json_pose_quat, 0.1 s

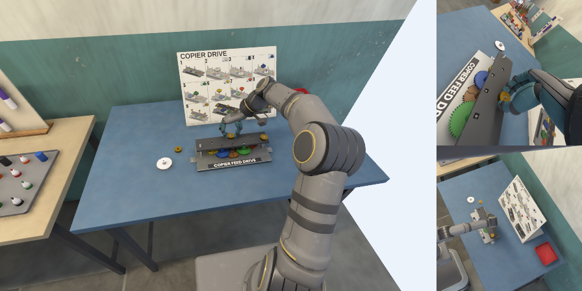R 532 14 74, 0 -1 -100, 29 96 0, 19, tips 14 23 104, 21 54 105, 6 55 105. Base. Head -9 47. Camera 19 145 574, 68 -11 -73, -16 -99 0
{"arm": {"position": [0.532, 0.014, 0.074], "rotation": [0.003, 0.144, 0.990, -0.003], "gripper": 0.019, "thumb": [0.014, 0.023, 0.104], "index": [0.021, 0.054, 0.105], "middle": [0.006, 0.055, 0.105]}, "base": [0.000, 0.000, 0.000], "head": [-0.161, 0.814]}

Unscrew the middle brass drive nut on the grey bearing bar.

{"arm": {"position": [0.532, 0.014, 0.075], "rotation": [0.002, -0.149, 0.989, 0.002], "gripper": 0.004, "thumb": [0.014, 0.041, 0.098], "index": [0.019, 0.045, 0.102], "middle": [0.005, 0.046, 0.101]}}
